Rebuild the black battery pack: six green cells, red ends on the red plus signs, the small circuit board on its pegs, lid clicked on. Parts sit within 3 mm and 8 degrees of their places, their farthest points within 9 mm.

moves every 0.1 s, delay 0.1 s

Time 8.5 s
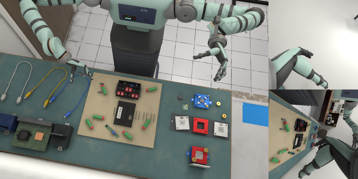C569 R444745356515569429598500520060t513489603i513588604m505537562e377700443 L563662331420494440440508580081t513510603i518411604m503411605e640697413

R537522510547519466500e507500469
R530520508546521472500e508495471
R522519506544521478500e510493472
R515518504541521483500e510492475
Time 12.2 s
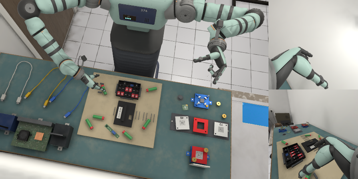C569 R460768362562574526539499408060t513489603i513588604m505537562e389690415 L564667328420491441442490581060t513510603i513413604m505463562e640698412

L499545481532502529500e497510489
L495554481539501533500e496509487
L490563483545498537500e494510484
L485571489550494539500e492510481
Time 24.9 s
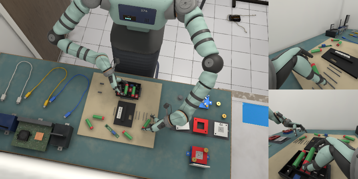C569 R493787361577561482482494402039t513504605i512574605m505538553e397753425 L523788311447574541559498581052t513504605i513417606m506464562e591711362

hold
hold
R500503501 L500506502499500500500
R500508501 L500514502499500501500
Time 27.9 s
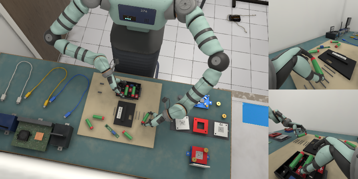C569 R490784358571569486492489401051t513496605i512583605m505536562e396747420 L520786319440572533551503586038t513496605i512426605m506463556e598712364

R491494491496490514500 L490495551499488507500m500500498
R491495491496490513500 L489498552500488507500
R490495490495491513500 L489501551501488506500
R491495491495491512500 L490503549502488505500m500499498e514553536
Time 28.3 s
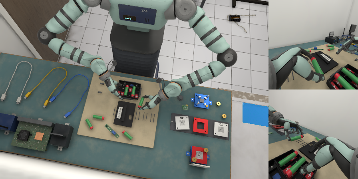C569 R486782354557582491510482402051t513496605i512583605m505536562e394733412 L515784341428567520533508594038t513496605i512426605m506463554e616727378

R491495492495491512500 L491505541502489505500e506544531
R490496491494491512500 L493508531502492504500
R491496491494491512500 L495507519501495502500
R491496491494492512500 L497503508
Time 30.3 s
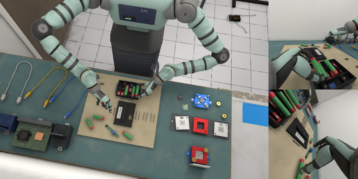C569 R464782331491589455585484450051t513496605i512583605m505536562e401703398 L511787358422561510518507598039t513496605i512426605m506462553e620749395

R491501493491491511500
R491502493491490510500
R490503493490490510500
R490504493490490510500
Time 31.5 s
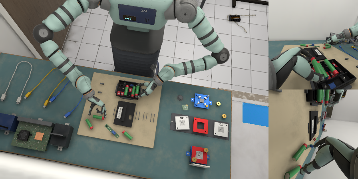C569 R455788323486567427598500481051t513496605i512583605m505536562e398713401 L511787358422561510518507598039t513496605i512426605m506462553e620749395

R501514502 L500508501
R501515501500501500500 L500509501
R501512501 L501507500
R501509501500501500500 L501505501
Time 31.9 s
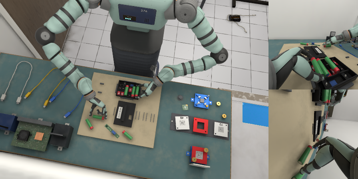C569 R456794323485567428598500480051t513496605i512583605m505536562e399718401 L511791358422561510518507598039t513496605i512426605m506462553e619751396

R501505501 L500503501
R500501501
L500499501
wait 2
R500499501t499504500i500495500 Lt500492500i501508500
Lt499500500i500501500
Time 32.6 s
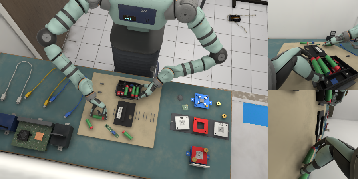C569 R456796323484567428598500479051t513496605i512583605m505536562e400721401 L511793358422561510518507598039t513496605i512426605m506462553e619752397

Lt500501500i500499500
Rt500503500i500496500 Lt500502500i500499500
Rt500503500i500495500 Lt500502500i500498500
Rt500503500 Lt500503500i500498500
Rt500503500i500495500 Lt500506500i500494500m500501504
Ri500497500 Lt500505500m500500505
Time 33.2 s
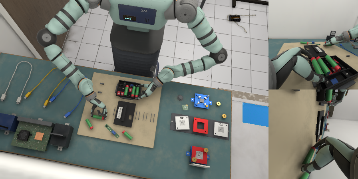C569 R456796323484567428598500479042t512501605i513575605m505536562e400721401 L511793358422561510518507598044t513499605i513423605m506462553e619752397

Rt501509500i501491500m500500498 Lm500500505
Rt501516500i501485499m500500497 Lm500500505
R500491501t501516500i501484499 L500492500500501499500m500500505
R500478502500501499500t500518500i501482499m500500497e499478497 L500480499499502498500m500501504
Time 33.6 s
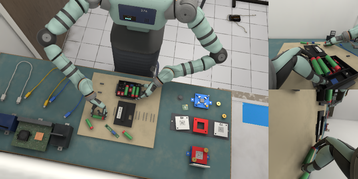C569 R456796323484567428598500479040t513503605i513573605m505536561e400721401 L511793358422561510518507598051t512504605i512417605m506463558e619752397

R503470503503503497500t500518499m500500497e501468495 L498476496497505496500
R507471506507507494500e503467494 L496481491495509493500
R508478509509510492500t501518499m500500497 L496487488493512492500
R508487510510511491500 L496492487492512491500
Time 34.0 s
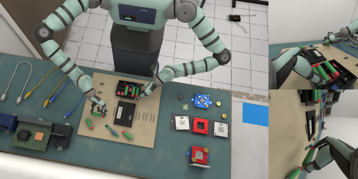C569 R457786324484572432596496473039t512503605i513573605m505537557e400709399 L510785355427567513526510596051t513504605i512417605m506464562e619742388

R508492509510510490500 L496493487491512491500
R508495510510510489500m500500498 L496494487491512492500
R508495510509510489500 L495495488491511493500
R508495510509509489500 L495495489491511493500
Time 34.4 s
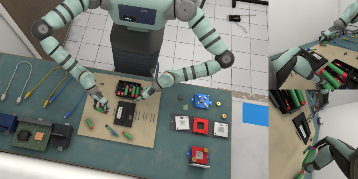C569 R461783329486584447589488457039t513503605i513573605m505537555e401703399 L509783349439578516546517587051t513504605i512417605m506464562e614729378

R508495510509509489500m500501499 L496495488490511493500
R508495510508509489500 L496495488490511493500
R508496510507509488500 L496495488490511493500
R508497510507509488500 L496496488490511494500
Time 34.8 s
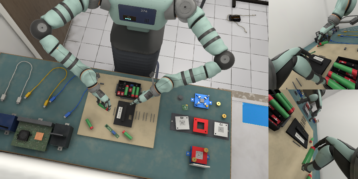C569 R464781333494592461579481442039t513503605i513573605m505537553e400703399 L507782343451586514562523575051t513504605i512417605m506464562e608719371

R508497511507509489500 L495496488490510494500
R508497511507509489500 L496496488490510494500
R508497510507508489500 L496497489490511495500
R508497510507508489500 L496497489490510495500
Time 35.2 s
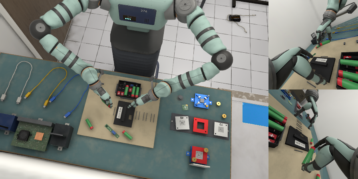C569 R468781338505596472566476429039t513503605i513573605m505537553e398706401 L506781337461592507575527560051t513504605i512417605m506464562e601710366

R508498511506508488500 L496497488490510495500
R507499511506508488500 L496497488490510496500
R508499511506509488500e496509505 L496498489490510496500
R508499511506509489500e497511505 L496498489489510496500
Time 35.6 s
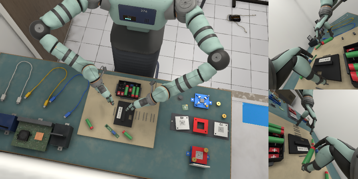C569 R472781343519596481552473419039t513503605i513573605m505537553e395710404 L504780331468595499586529542051t513504605i512417605m506464562e595705363

R508499511506508489500 L496498489489510496500
R508500511506508488500 L497499489490510496500
R508501510506508488500 L497499489490511496500
R508501511506508488500 L496499489489511497500
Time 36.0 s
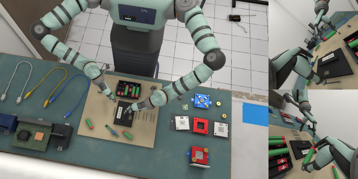C569 R476781347534593487536474410039t513503605i513573605m505537553e393716407 L503780325474596488593528523051t513504605i512417605m506464562e589702361

R508501511506509488500 L496500488489510497500
R508501511506509488500 L497500489489510497500
R508501511505509488500 L497500489489510497500
R508502512505509487500 L497500489489510497500
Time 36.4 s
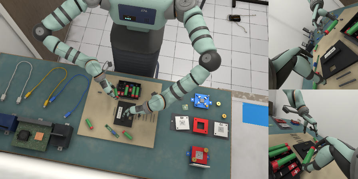C569 R480782352549587491519479404039t513503605i513573605m505537553e392725411 L501781318476594476597525503051t513504605i512417605m506464562e584702360

R508502512505509487500 L497500489488511498500
R508503512504509487500 L497501489488511498500
R508503511504510487500e503527515 L498501489488511498500
R509503511503510487500e504528516 L498501489488511499500
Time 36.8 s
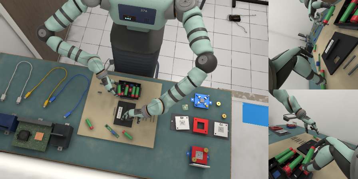C569 R483783357564576489501485401039t513503605i513573605m505537553e391736418 L500781313475590464596520482051t513504605i512417605m506464562e581705359

R508506511502509488500 L498501489488511499500
R507511510502509489500 L498501489488511500500
R505510507502507492500 L498502489488511500500
R502504504501503496500 L498502489487512500500
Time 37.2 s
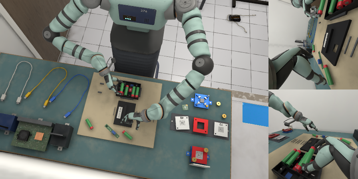C569 R487786361575564483484492402039t513503605i513573605m505537553e394750427 L499782307469583453592513462051t513504605i512417605m506464562e579710359

L498502488487512501500
L498503488488512502500
L498506489489511502500
L498510491490510502500
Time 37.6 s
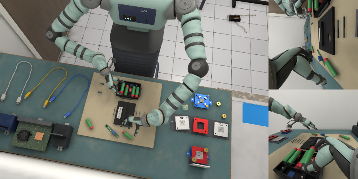C569 R487788362577561481481493402039t513503605i513573605m505537553e394752429 L497784301459573445583505444051t513504605i512417605m506464562e576718359

L499509495493507502500
L500504499
L501499501499500500500
L501498502
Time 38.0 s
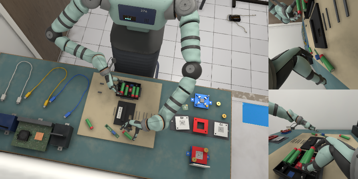C569 R487788362577561481481493402039t513503605i513573605m505537553e394752429 L496788297451566443576500435051t513504605i512417605m506464562e571725360

Rt500517499
hold
hold
R502498501
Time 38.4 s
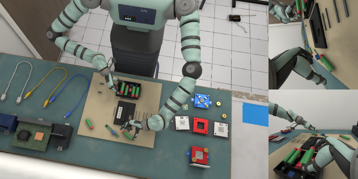C569 R487787362577561481481493402039t512503605i513573605m505537553e394752429 L497788298451566442576500435051t513504605i512417605m506464562e572725360

hold
R501499501
hold
hold
R500503500 L500506501
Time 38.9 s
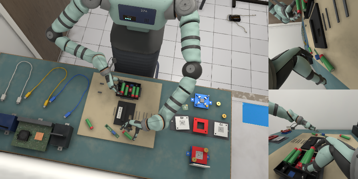C569 R488788362577561481481493402039t512503605i513573605m505537553e395753429 L497788298451566442576500435051t513504605i512417605m506464562e572725360

R501508500 L500514502
R501509500 L501514502
R501507500 L501512502
R500505501 L501509502
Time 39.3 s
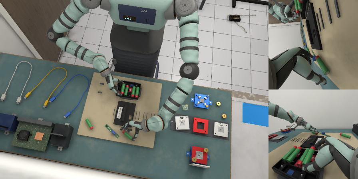C569 R488791362577561481481493402039t512503605i513573605m505537553e396755430 L496793298451566443576500435051t513504605i512417605m506464562e569729361

R500502501 L500505501
R501500501
hold
R500499501
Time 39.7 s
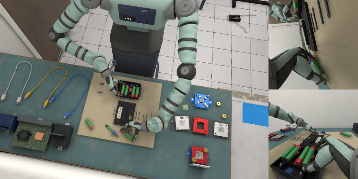C569 R488793362577561481481493402039t512503605i513573605m505537553e396756431 L496796298451566443576500435051t513504605i512417605m506464562e567732362

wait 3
L501498502
hold
hold
Rt500513500i501486499 Lt500498500i500503500
Rt500504500i500495500 Lt500496500i500505500
Rt500499500i500501500 Lt500496500i500505500
Rt500499500i500501500 Lt500496500i500505500
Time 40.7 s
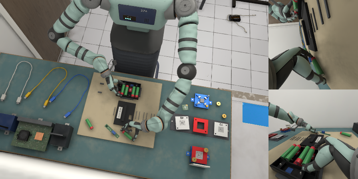C569 R488793362577561481481493402040t512503605i513573605m505537553e396756431 L496796298451566442576500435048t513502605i513420605m506464562e567732362

Rt500498500i500502500 Lt500496500i500505500
Rt500498500i500502500 Li500505500
Rt500495500i500507500m500500501 Lt500496500i500505500
Rt500494500i500508500m500499505 Lt500496500i500505500
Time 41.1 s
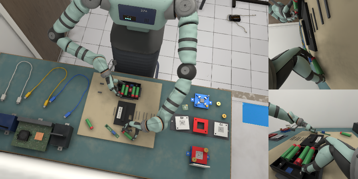C569 R488793362577561481481493402044t512500604i513575605m505537553e396756431 L496796298451566443576500435041t513498605i513425605m506464562e567731362

Rt500496500i500506500m500498506 Lt500489500i501511500m500500498
Rm500499506 Lt500483500i501517499m500500497
R501497501m500500505 L501495502
R500486500499500501500t500496499 L501484503500500501500t501482499i501518499m500500497
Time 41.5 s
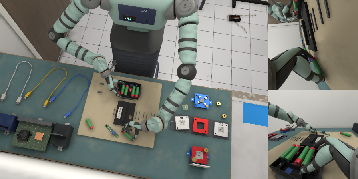C569 R488793361577561481481493402049t512498605i512583605m505536559e396756431 L496796298451566443576500435039t513497605i513427605m506464561e567731362

R497474497499499503500e491479486 L502473506500502501500m500500497
R491475491498496509500t500499500e489467477 L503470518502508501500
R486482484497494514500m500500501e490462475 L504474529504514501500m500500497
R484488481496493515500e493463476 L505483534504517501500
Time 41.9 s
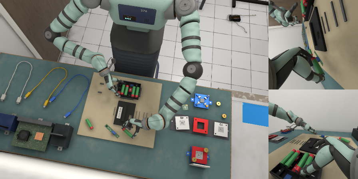C569 R485785359573566482485490402053t512495604i512583605m505536562e393747425 L497787301448566446573501432039t513497605i512427605m506464557e574724360

R484492481496493515500 L505491536504519500500
R484493482496494515500 L504495536504519500500m500500498
R484493483496494516500 L504496536503519499500
R485494484497495516500 L503498537502519498500
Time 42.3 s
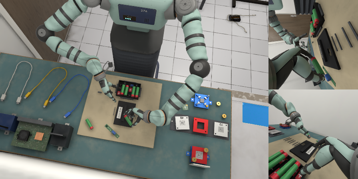C569 R478782350558580484498481402052t512495605i512583605m505536562e391733416 L498783317436568465552506415039t513497605i512427605m506464555e579719360

R485495483497496516500 L503498538501519498500
R486495484497496516500 L504498537500519498500t500483499m500499499
R486495484497496516500 L504499537498519497500
R486496484498496516500 L503500537497519497500
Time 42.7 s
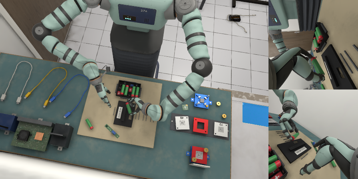C569 R471781342538591483510477403052t512495605i512583605m505536562e392722410 L499782333431571485527506404039t513497605i512427605m506463553e580716359

R487497485498497516500e509479484 L503501536496519498500
R488498486498497517500e510482485 L503502536495518498500
R489499486498497517500e511486486 L503503535495517498500
R489499487498497517500 L502506530495515498500
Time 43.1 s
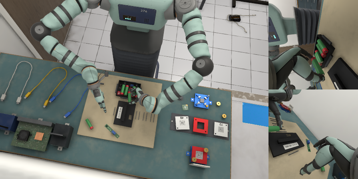C569 R464780335515597480521477405052t512495605i512583605m505536562e395714404 L500784350431573500499499400039t513497605i512427605m506463553e580712359

R489499488499497517500 L502508523496512499500
R489500487499497517500 L502505513498507500500
R490500487498497517500 L501501505
R491500488498497517500
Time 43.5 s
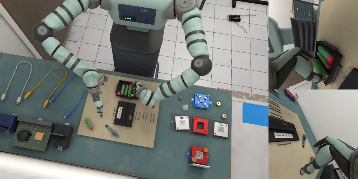C569 R458781328491597478532482407052t512495605i512583605m505536562e400709399 L500787360433574507482493402039t513497605i512427605m506463553e578710359

R491501489498497517500
R490501489497497517500
R490502489497496517500
R491502489497496517500e514499489
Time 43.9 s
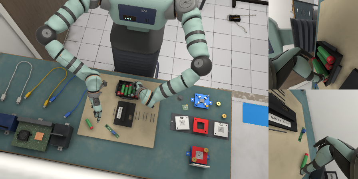C569 R452782322467591473540487409052t512495605i512583605m505536562e406707394 L500787360433574507481493402039t513497605i512427605m506463553e578711359

R491503490497496517500
R491504490497496517500
R490505490497496517500
R491508491497496515500
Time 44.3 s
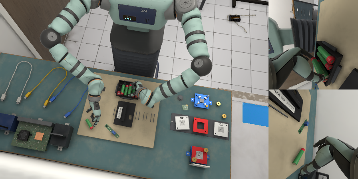C569 R447784316447578466549495413052t512495605i512583605m505536562e411708391 L500787360433574507481493402039t513497605i512427605m506463553e578711359

R494511493497496512500
R497507497498497507500
hold
hold
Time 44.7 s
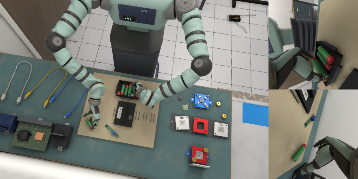C569 R444788313436566460554500416052t512495605i512583605m505536562e415712389 L500787360433574507481493402039t513497605i512427605m506463553e578711359

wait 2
R500499501
L500499500
hold
L500499501t499483499
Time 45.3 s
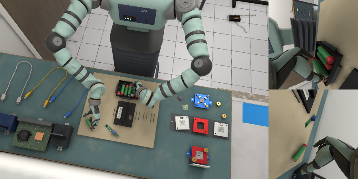C569 R444788313436566459554500416052t512495605i512583605m505536562e415712389 L500787360433574507481493402039t513497605i512427605m506463553e578711359

hold
hold
R501506501 L500503501
R501514501500501500500 L500508502
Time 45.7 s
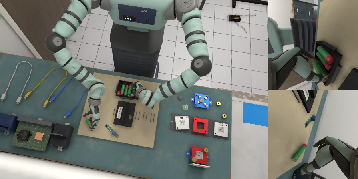C569 R444788313436566459554500416052t512495605i512583605m505536562e415712389 L500787360433574507481493402039t512497604i512427605m506463553e578711359

R501515501e508512497 L501509502
R500512501e507509497 L501507501
R501509501 L500505501499499499500
R500505501 L500503502
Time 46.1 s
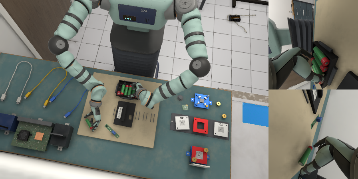C569 R444794313436566460553500415052t512495605i512583605m505536562e417717388 L500791360433574508481493402039t512497604i512427605m506463553e577714359

R500501501 L500500501500500500500
L501499501
hold
Lt502482500
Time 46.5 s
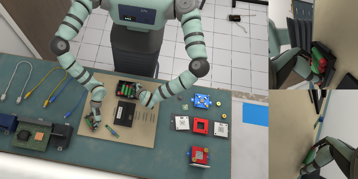C569 R444796313436566460553500415052t512495605i512583605m505536562e417718388 L500793360433574507482493402039t511497604i512427605m506463553e577714359

hold
hold
hold
R500498502
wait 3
Rt500505500i500495500 Lt501491500i501509500
Lt500501500i500501500
Li500499500
Rt500503500i500496500 Lt500501500i500498500
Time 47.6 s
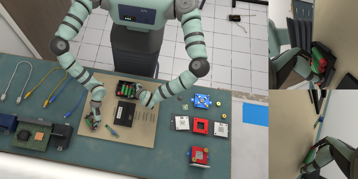C569 R444796313436566460553500415045t512499605i513578606m505536562e417718388 L500793360433574507482493402041t512498605i512426605m506463553e577714359

Rt500504500i500496500 Lt500502500i500498500
Ri500496500 Lt500502500i500497500
Rt500504500i500496500 Lt501505500i500494500m500501503
Rt500502500 Lt501504500i500494500m500500505
Rt501509500i501491500m500500498 Lt501502500m500500506
Rt501515500i501485500m500500497 Lm500500505
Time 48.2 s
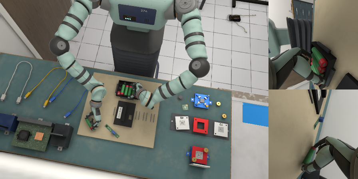C569 R444796313436566460553500415041t512502605i513575605m505536562e417718388 L500793360434574507482493402049t512503605i512419605m506463555e577714359

R501491501t501516500i501484500 L501493501m500500505
R501478502500501499500t501518499i501482499m500500497 L503482500
R503470506500502495500m500500497 L512477496
R509471512501504489500t500518499e489481505 L527478490
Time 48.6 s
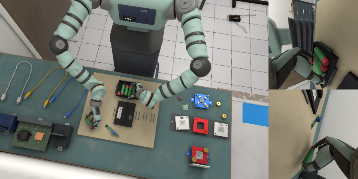C569 R444792313436566460553500415039t513503605i513573606m505536559e416715388 L501789359434574507482493402050t512503605i512418605m506463561e578712359

R512477515502506485500t500517499m500500497e490484505 L538482486
R513486516502507484500e489492507 L542487483
R512493517502507483500e490498507 L543491482
R511495517502506483500m500500498 L543492482
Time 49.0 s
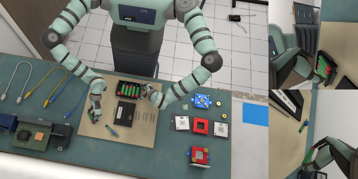C569 R449783319448579467545492411039t513504605i513573606m505536556e410709391 L516782354433574507482493402050t512503605i512418605m506463562e589705361

R512496518501505483500 L542492483
R512495518501505483500 L541491484
R511496518501505484500m500501498 L536493486
R512497518501505484500 L527494489
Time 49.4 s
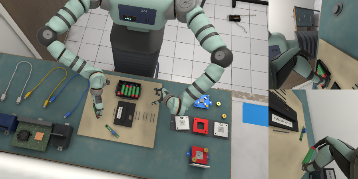C569 R455782327469591473534484407039t513504605i513573606m505536554e405709395 L535778346433574507482493402050t512503605i512418605m506463562e599702365

R512497517501504483500 L516496493
R511497517501504483500e491505509 L507498498
R511498518502504484500 L501498501
R512499519502504484500
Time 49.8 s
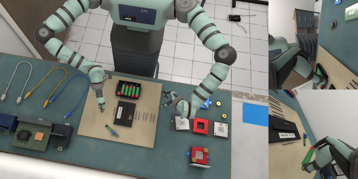C569 R461781335491597477522479405039t513504605i513573606m505537553e400712399 L544777342433574507482493402050t512503605i512418605m506463562e602702366

R512500519502504484500
R512499518502504484500
R513500518503504483500
R512501518503504484500
